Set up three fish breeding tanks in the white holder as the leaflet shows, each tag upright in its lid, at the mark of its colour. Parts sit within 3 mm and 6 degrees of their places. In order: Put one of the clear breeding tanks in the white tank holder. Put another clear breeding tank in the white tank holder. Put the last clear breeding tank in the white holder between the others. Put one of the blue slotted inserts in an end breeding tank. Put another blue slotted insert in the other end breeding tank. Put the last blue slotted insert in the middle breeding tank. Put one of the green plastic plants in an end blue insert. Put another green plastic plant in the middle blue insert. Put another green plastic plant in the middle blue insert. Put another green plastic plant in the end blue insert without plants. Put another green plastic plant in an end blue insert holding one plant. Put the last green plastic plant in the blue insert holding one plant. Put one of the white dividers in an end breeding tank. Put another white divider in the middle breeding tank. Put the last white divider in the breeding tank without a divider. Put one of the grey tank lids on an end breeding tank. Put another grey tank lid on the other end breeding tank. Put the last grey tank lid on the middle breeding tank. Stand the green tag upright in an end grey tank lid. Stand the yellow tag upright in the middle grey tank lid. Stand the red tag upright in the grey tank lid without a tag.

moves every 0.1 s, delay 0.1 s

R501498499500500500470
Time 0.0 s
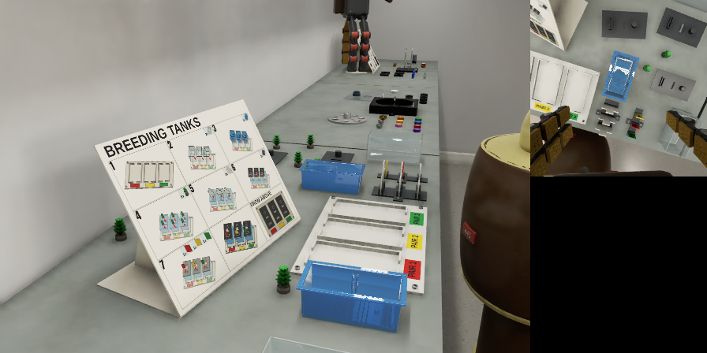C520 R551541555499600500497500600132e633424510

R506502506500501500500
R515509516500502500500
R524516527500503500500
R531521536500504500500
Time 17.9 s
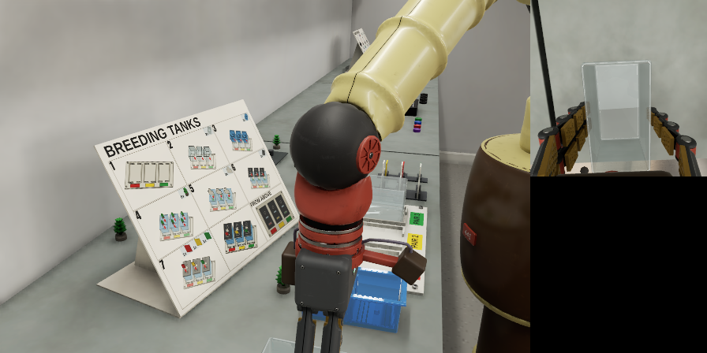C520 R515602361500600500531500595085e583486427

hold
hold
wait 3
R502497502
hold
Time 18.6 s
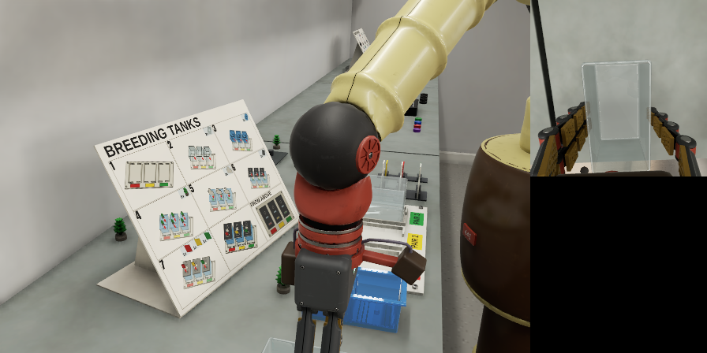C520 R515602361500600500531500595085e583486427

hold
hold
R501482502
R502467505
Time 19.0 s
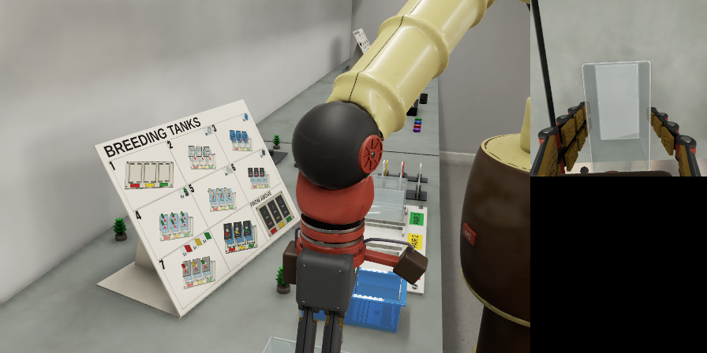C520 R515600361499600500531500595085e584484428

R505456516
R510457531
R514463546
R517474556
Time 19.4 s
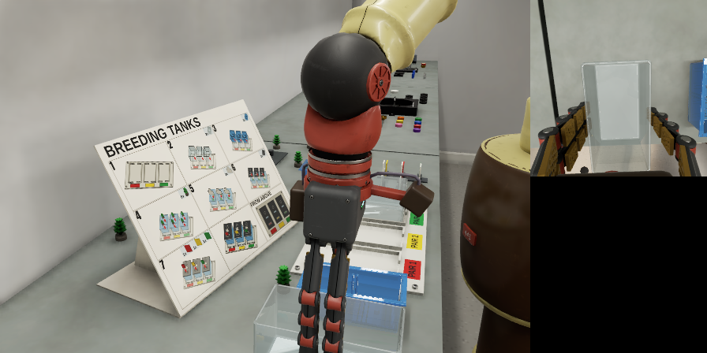C520 R518584373498600499531501595085e589467438

R518485561
R518490562
R519494562
R519495562
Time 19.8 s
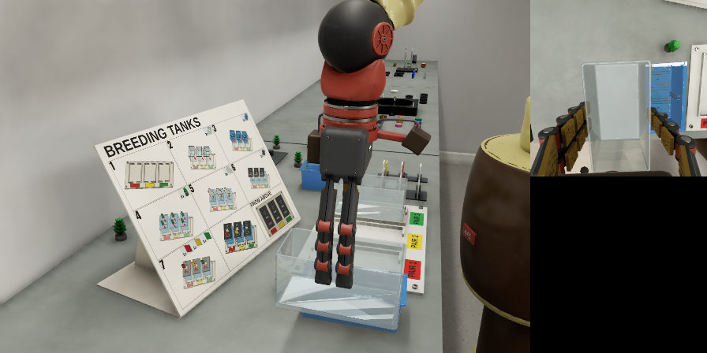C520 R525580399498600499531501595085e596452453

R519496563
R519496563
R519498563
R519500563
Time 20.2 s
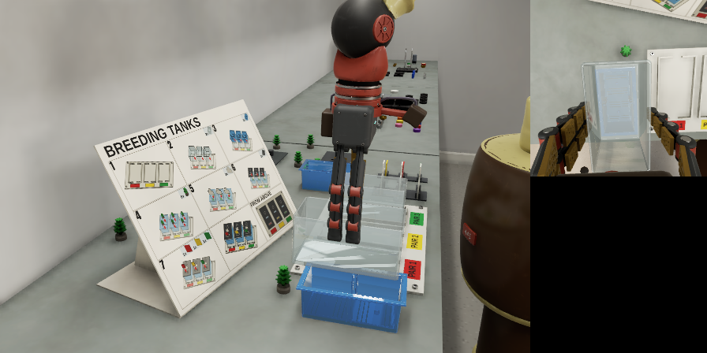C520 R532579426498600499531501595085e603442468

R519506562
R518512559
R515523550
R511530537
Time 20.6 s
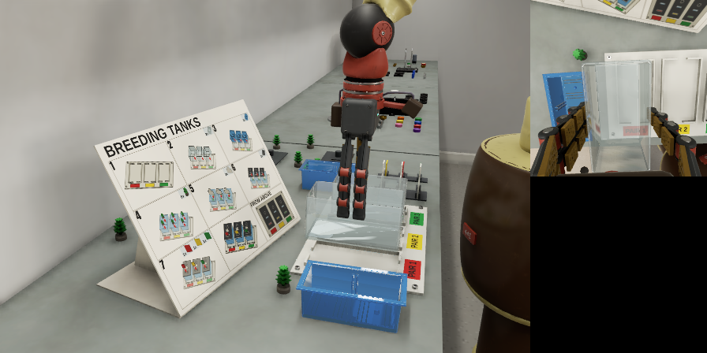C520 R538585451498600499531501595085e606440478

R507529522
R503522510
R502511503500500500500
hold
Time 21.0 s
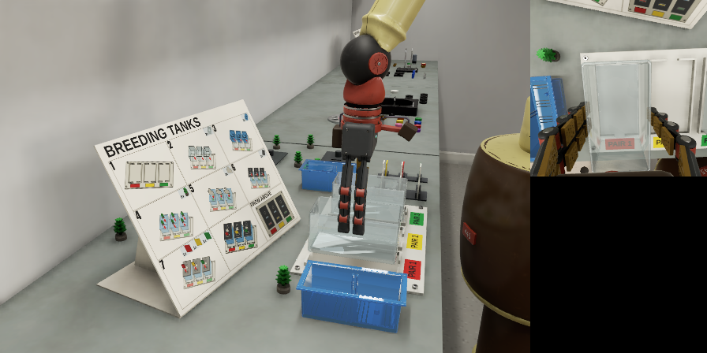C520 R539596457499600500531500595085e601443478

hold
R501498502
R500499501
R500500500
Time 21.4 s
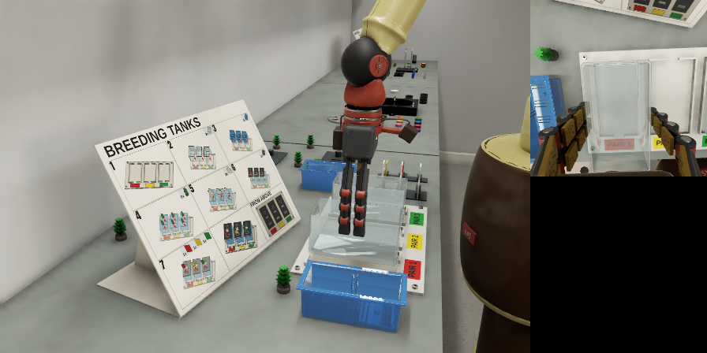C520 R539596457499600500531500595085e601444479

R500501499
R501502500
R501503501
R501503501
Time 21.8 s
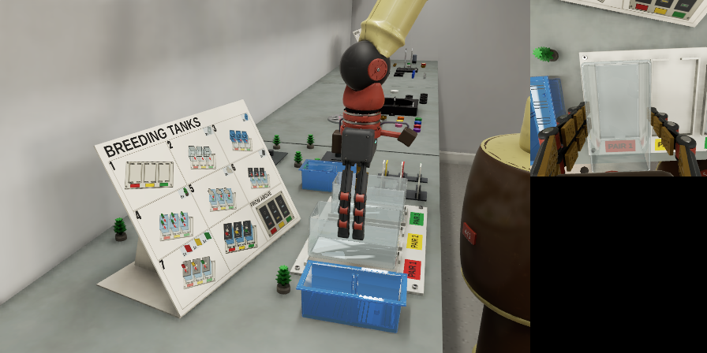C520 R539597457499600500531500595085e600444478

R501503501
R501503501
R501503501
R501503501
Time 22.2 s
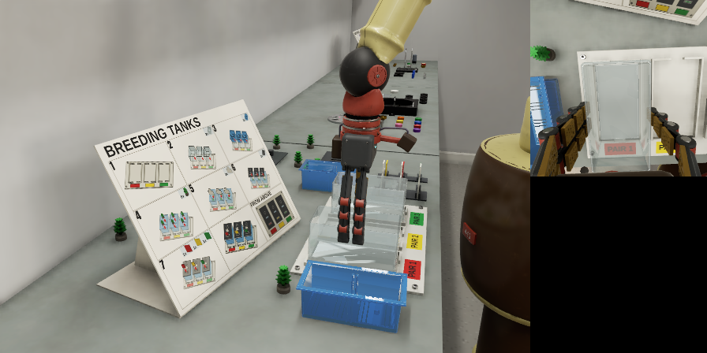C520 R539600457499600500531500595085e598446477

hold
hold
hold
hold
R501498501500501500514
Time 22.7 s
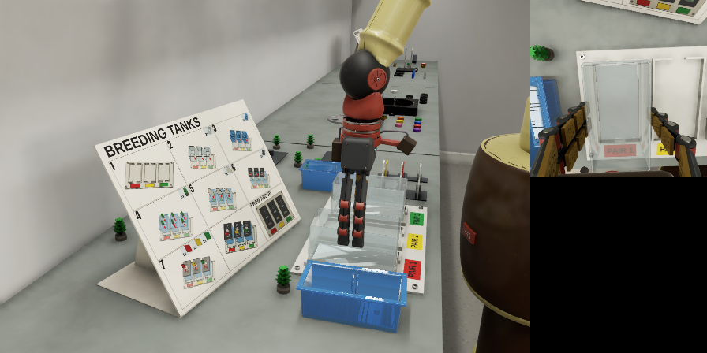C520 R539600457499600500531500595085e598446477

hold
R501498501500500500500
R501498501
hold
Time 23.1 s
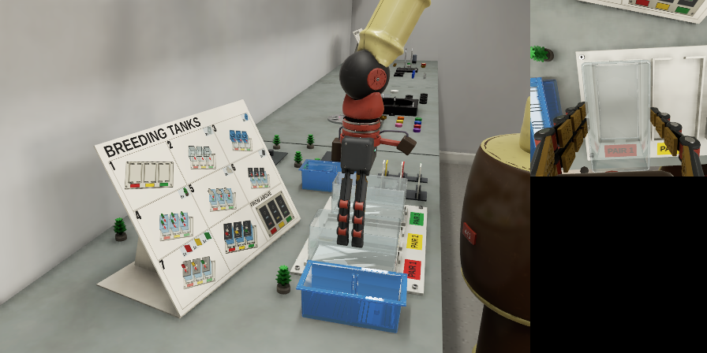C520 R539600457499600500531500595097e598446477

hold
hold
hold
R501487501
R501475501
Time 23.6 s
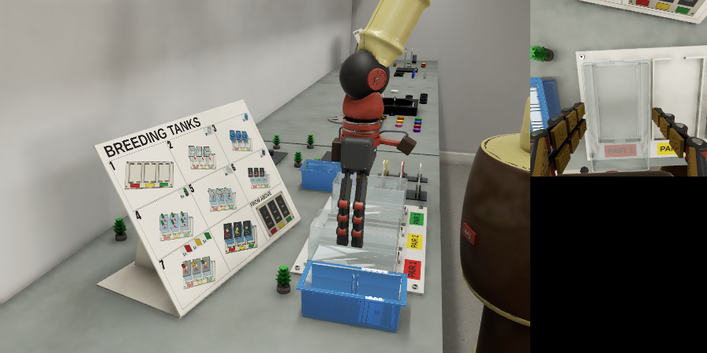C520 R539599457499600500531500595099e599445478

R501469501
R502472501
R501482501
R500492501
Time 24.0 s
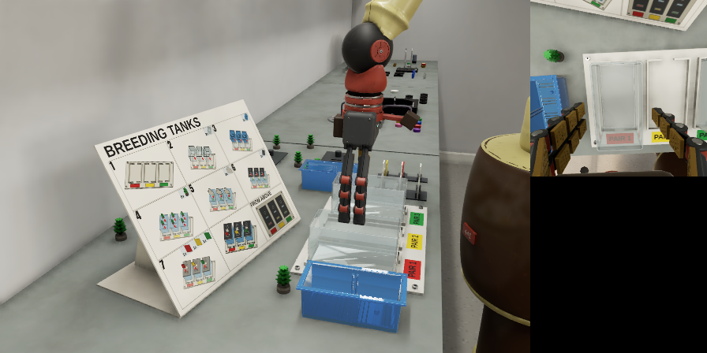C520 R540588457499600500531500595099e605440480

hold
hold
hold
hold
B500497496
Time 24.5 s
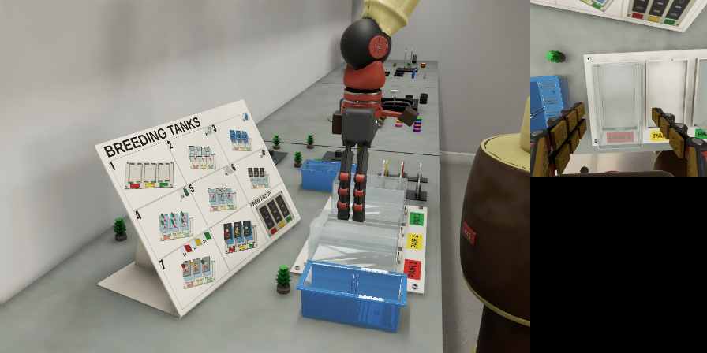C520 R539588457499600500531500595099e605440480

B500490483
B499479467
B498469452
B497462440
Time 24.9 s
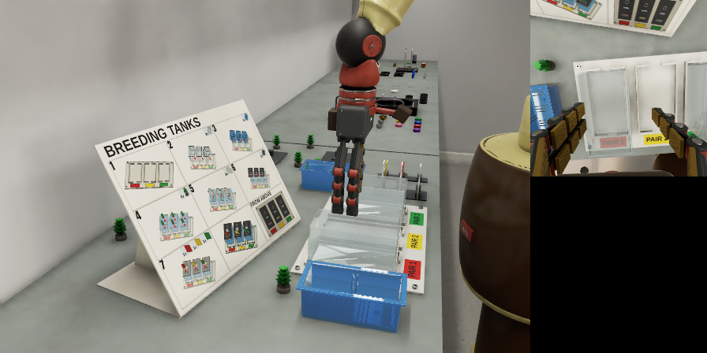C520 R537588471499600501538500593099e604440494

B497458434
B497458434
B497462440
B498469451
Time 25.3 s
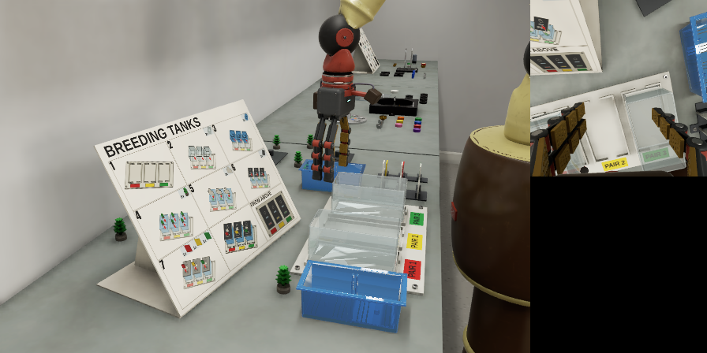C520 R535588509499600500553500585099e605440516

B499478466
B500489483
hold
hold
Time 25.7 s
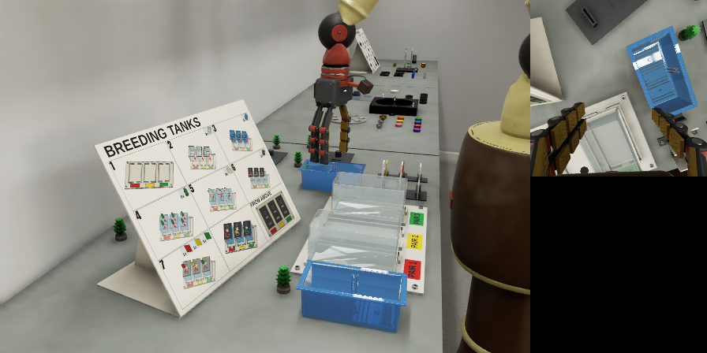C520 R538588533499600500562501579099e607440531

hold
hold
hold
hold
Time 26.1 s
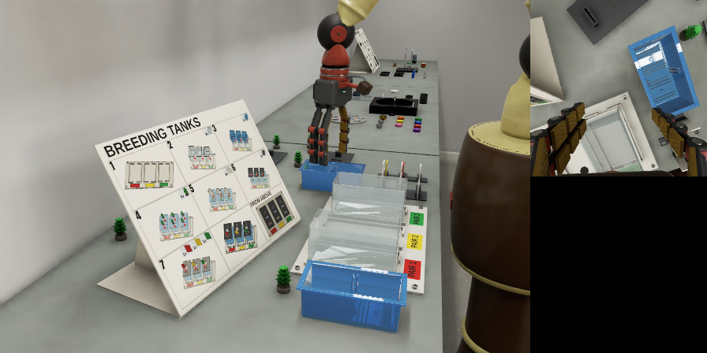C520 R537588531499600500562500579099e607440531

hold
hold
R493497512500503500497
R484496526500506500500
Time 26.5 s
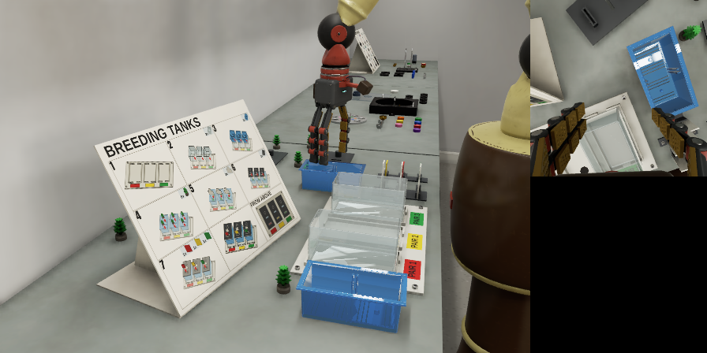C520 R537588532499600500562500579099e606440532

R476495538500509500500
R472495544500512500500
R469493548500516500500
R468493550501518500500
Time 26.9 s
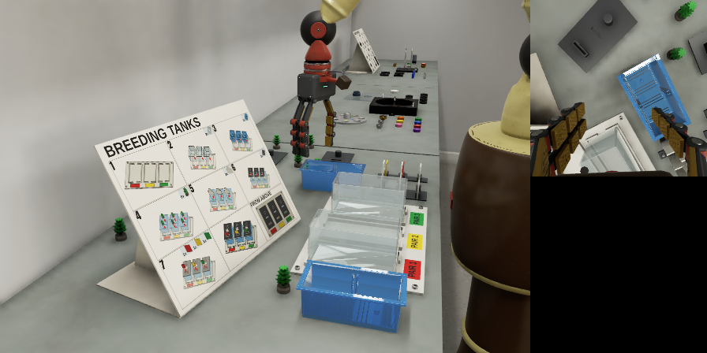C520 R527587546500600500571500570097e601443538

R467493550501520501500
R467493550501521501500
R467493550501522501500
R467493551501522501500
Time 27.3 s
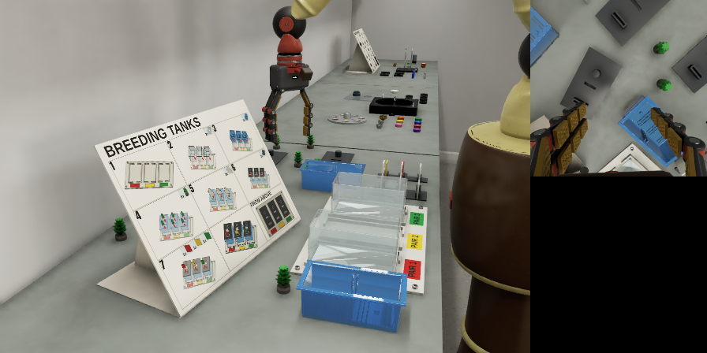C520 R510584569500600500590500543096e590452550

R467493551501522500500
R467493550501522500500
R467494550501522501500
R467494550501521501500
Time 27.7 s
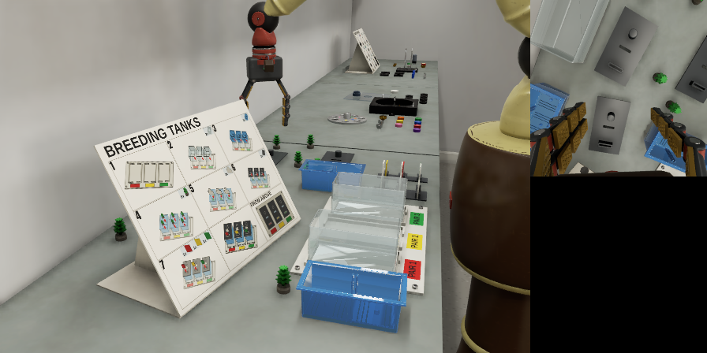C520 R494581591501600500599499510096e580463561

R467497550501519501500
R468501549501518501500
R471507545501515501500
R475513538501512501500
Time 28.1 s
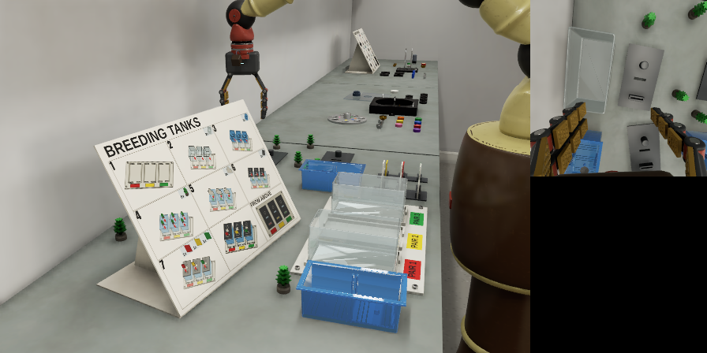C520 R481581610501600500599499485096e572477570

R484518525501508501500
R492518512501505501500
R497510503
hold
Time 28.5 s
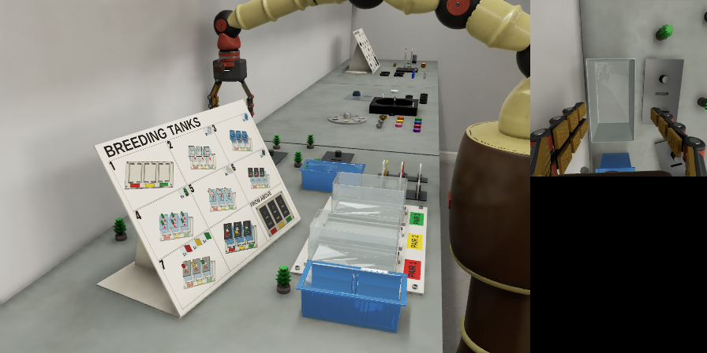C520 R473589622501600499596499471096e565494577

R502498498501500501500
R502499499
hold
hold
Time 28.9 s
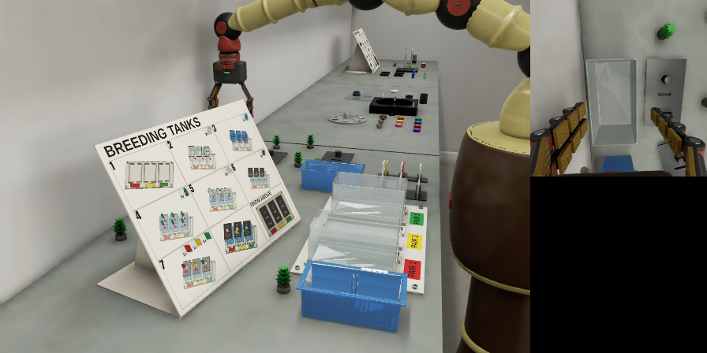C520 R473589622500600500596500471096e565495577

hold
hold
R502498498
hold
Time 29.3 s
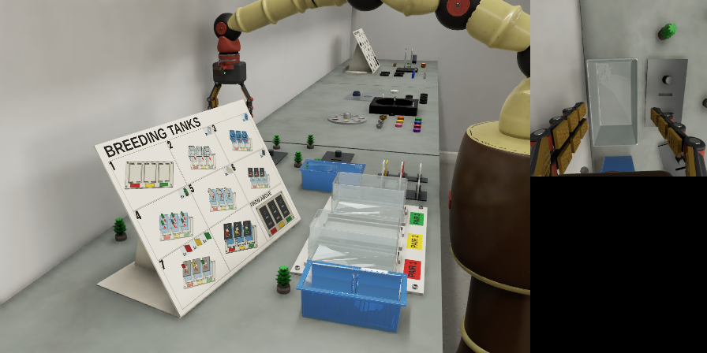C520 R472589622500600500596500471096e565495577

hold
hold
R500504503
R499510506
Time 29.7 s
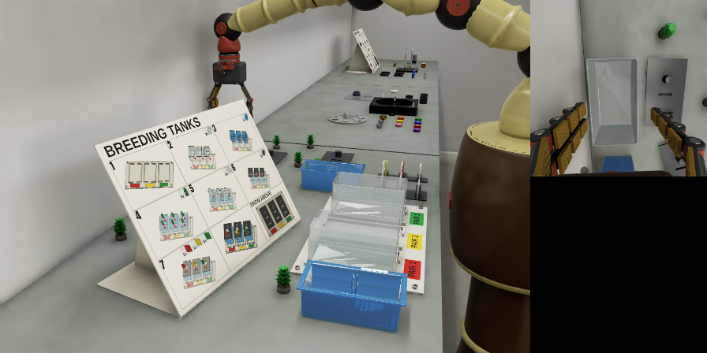C520 R472590622500600500596500471096e565496577

R499518505500501500500
R500522502
R502521500
R502515499
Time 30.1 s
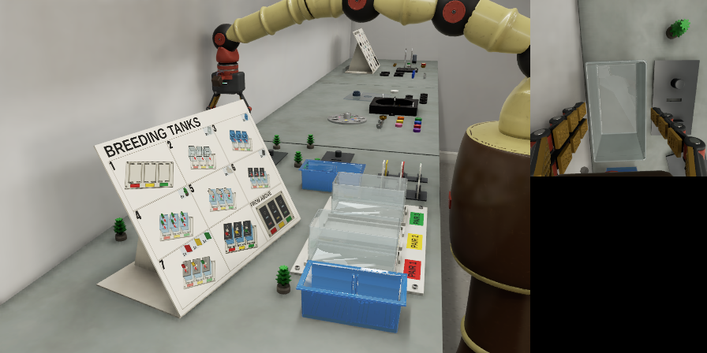C520 R471600624501600500595499470096e563503579

R502506499
hold
hold
hold
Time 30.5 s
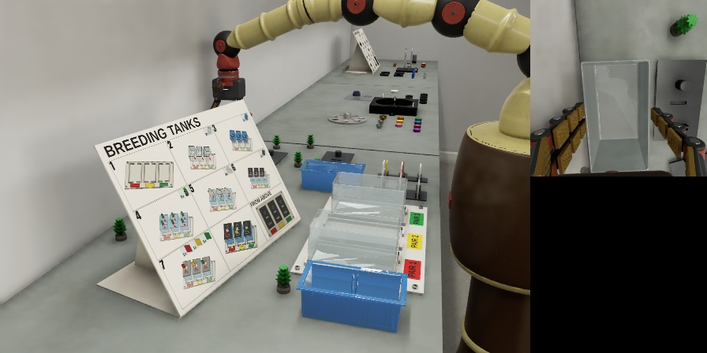C520 R471602624500600500595500470096e563504579

hold
R501498499500500500483
hold
R502498499
hold
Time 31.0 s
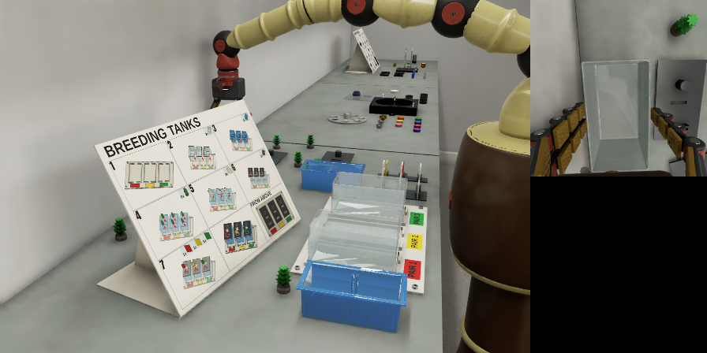C520 R471602624500600500595500470096e563504579

hold
hold
hold
hold
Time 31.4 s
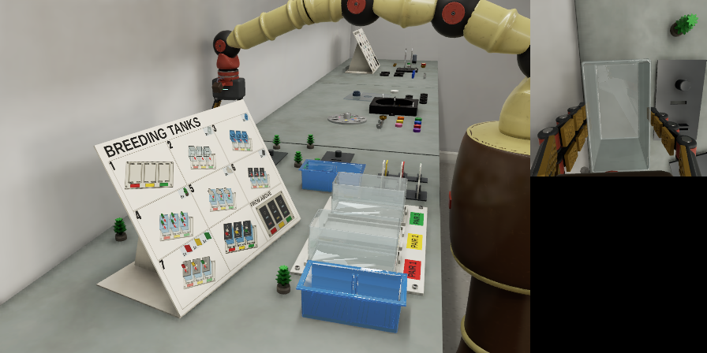C520 R471602624500600500595500470085e563504579

R502498499500500500492
hold
hold
hold
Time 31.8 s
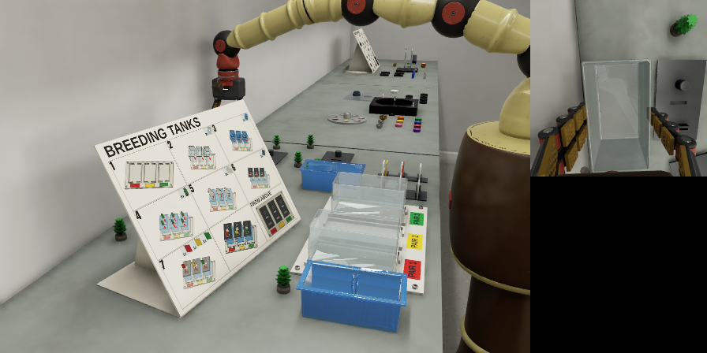C520 R471602624500600500595500470085e563504579

hold
hold
R504484496500498500500
R506470491500496500500
R511458480501494501500
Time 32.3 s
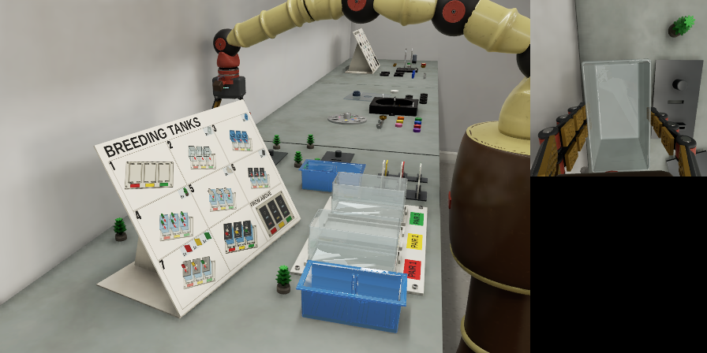C520 R472596622500600500596500473085e564498577

R519458467500491500500
R524462456500489500500
R526470450500488499500
R528479447500487499500
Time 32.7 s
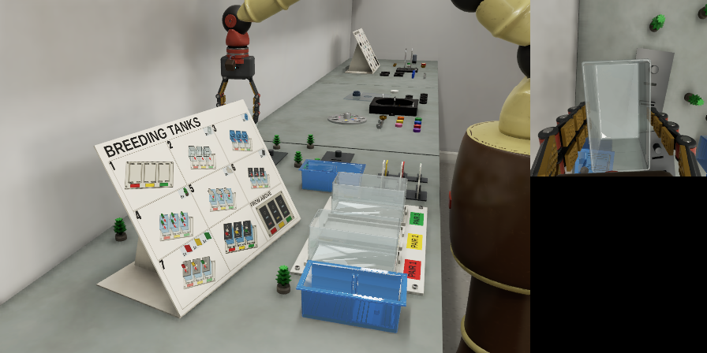C520 R482582605499600502599501488085e573473567

R528484446499486499500
R529487445499485499500
R529487446499484499500
R530487446499483499500
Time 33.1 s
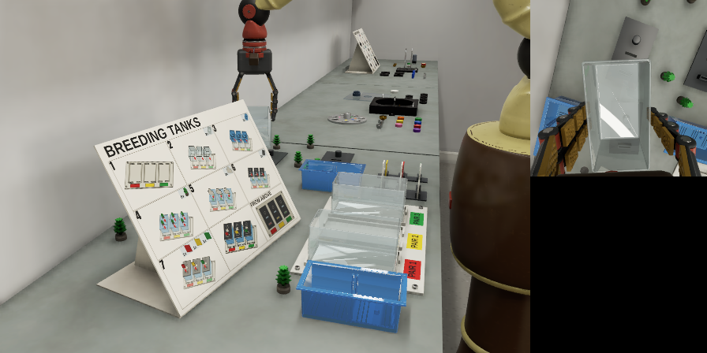C520 R494576582499600502599501510085e584457554

R530487446499483499500
R529487446499482499500
R529487446499482499500
R529488446500482499500
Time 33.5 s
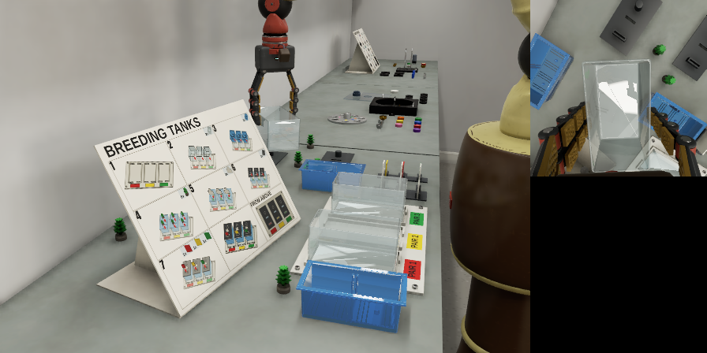C520 R507572559499600501593501536085e596446542

R529488446500482499500
R529487446499482500500
R529487447499482500500
R530488447499482499500
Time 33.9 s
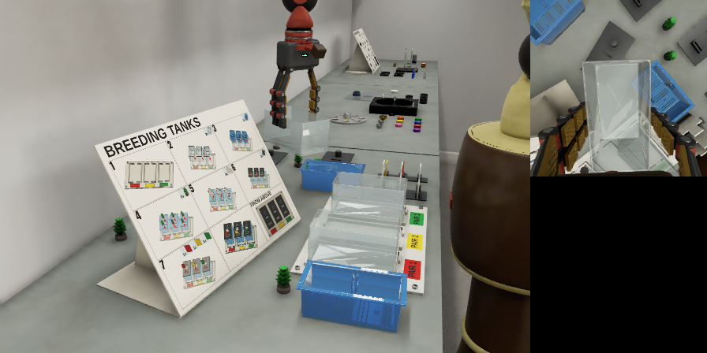C520 R520567536498600502580501560085e608438532

R529488446499482499500
R528488446499483499500
R529489446499484499500
R529494446499484499500
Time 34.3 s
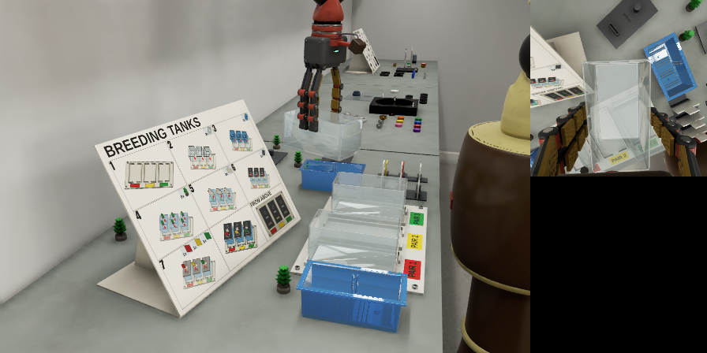C520 R533563513498600502562500578085e619433525

R529501446499485500500
R526512451498486500500
R523523457498488499500
R518536467499489499500
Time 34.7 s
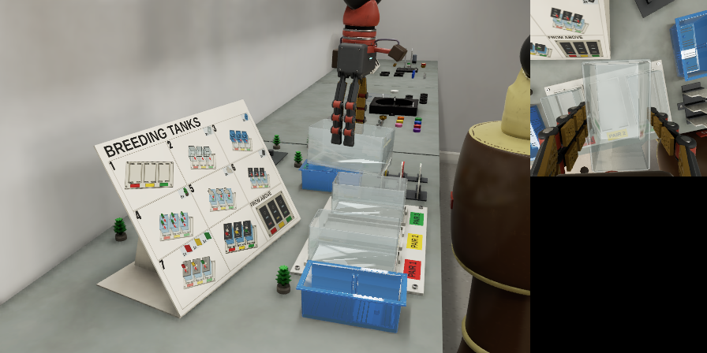C520 R545568492498600501545500590085e623433518

R513547476499489500500
R509549485499491500500
R506545493499493500500
R503535498
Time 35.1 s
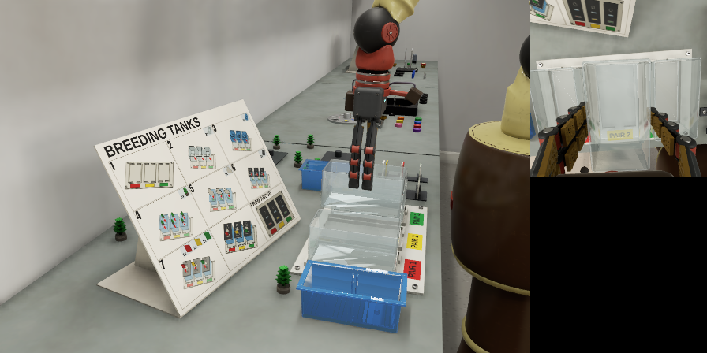C520 R549589484498600501532500595085e613440511

R502523500
R501510500
R501502500
R501499500500499500500
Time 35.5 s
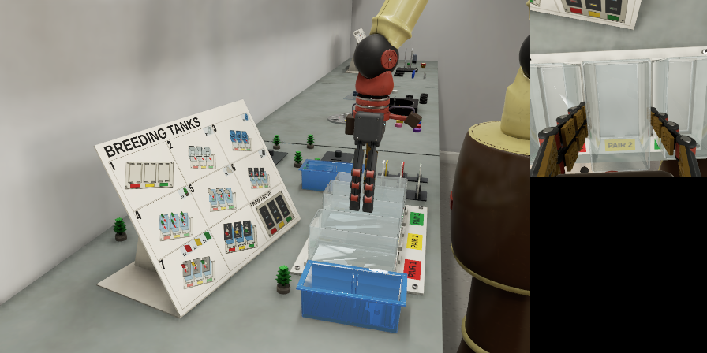C520 R549596484498600500531501595085e609444509

R501498501
hold
hold
hold
hold
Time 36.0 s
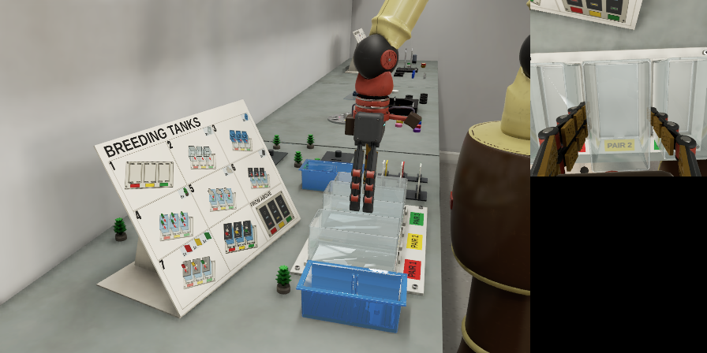C520 R549596484498600500530501595085e609444509

R501498501
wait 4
R500498499
hold
hold
R501499500500500501500
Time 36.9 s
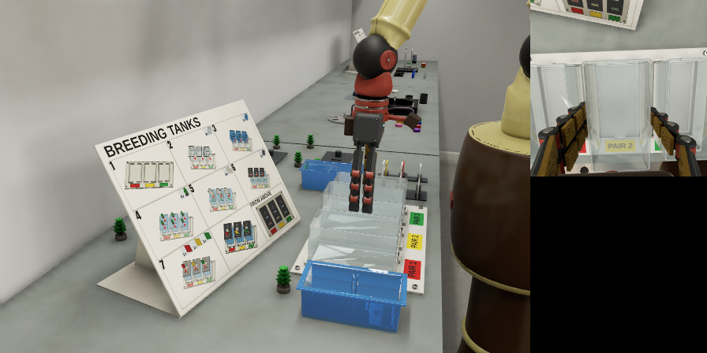C520 R548596484498600500530500595085e609444509

R502501500
R502502501
R501503501
R501503500
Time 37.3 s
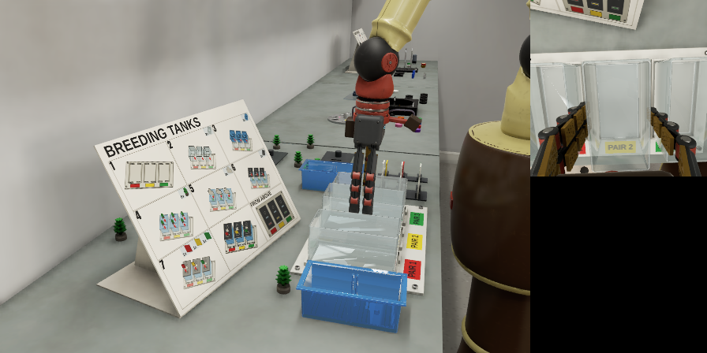C520 R549598484497600500530501595085e608445509

R501503500
R501502501
R502498501
R502497501
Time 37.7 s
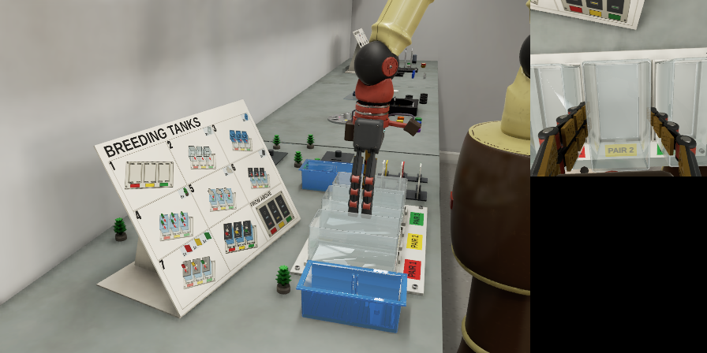C520 R548599483497600501531500595085e607445508

hold
hold
hold
hold
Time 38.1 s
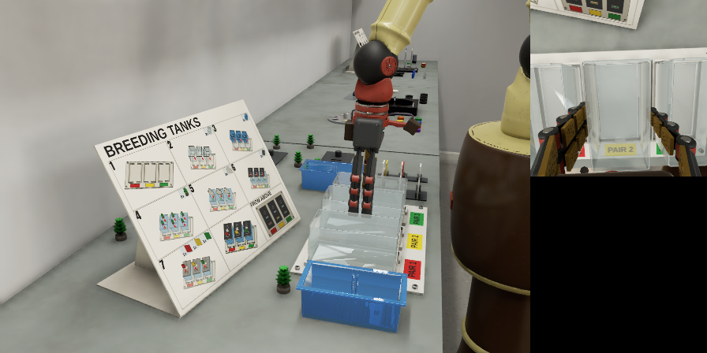C520 R548599484497600500530501595085e607445508

hold
R502496501
R502495501
R501495500
R501496499500501500500
R502498499
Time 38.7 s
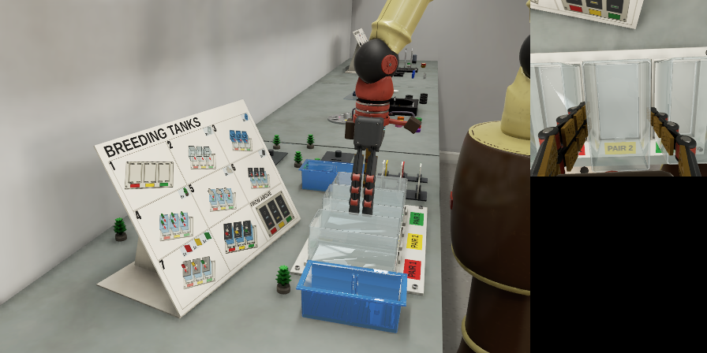C520 R549598484497600500531501595085e608445508

R502501500
R501503501
R501498501
hold
